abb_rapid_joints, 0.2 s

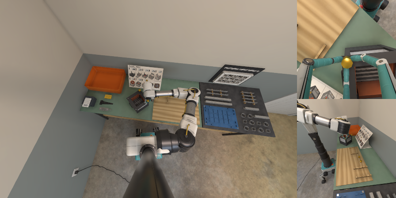R joints 72 32 -91 122 72 -89 2, 447 -28 949, -1 0 -100, 5 100 0, 22, tips 0 -17 198, 16 8 199, -15 8 199. Torso joints 474. Base. Camera 37 -10 1974, 39 -2 -92, -7 -100 0
MoveAbsJ [72.0,32.3,-90.6,121.8,71.6,-89.4,2.3], vmax, fine, tool0;
g_MoveTo 21.6;
Set_thumb [0.0,-16.6,198.2];
Set_index [16.0,8.2,199.2];
Set_middle [-14.8,8.1,198.9];
Set_torso [473.6];
Set_base [0.0,0.0,0.0];

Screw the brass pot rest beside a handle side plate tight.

MoveAbsJ [69.7,32.1,-88.0,122.2,70.2,-91.6,33.1], vmax, fine, tool0;
g_MoveTo 34.1;
Set_thumb [0.0,13.2,185.3];
Set_index [-26.9,-11.8,177.2];
Set_middle [26.1,-12.2,178.0];
Set_base [0.0,-0.1,0.0];
